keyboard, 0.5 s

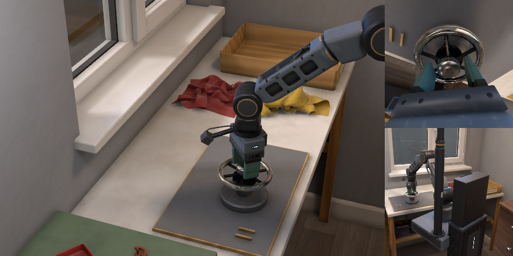R 128 903 1268, 0 100 0, -33 0 94, 60. Base. Camera 1018, 0 53 85, 100 1 0

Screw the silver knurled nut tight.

> d2 r17 w1 k1 j3 z10
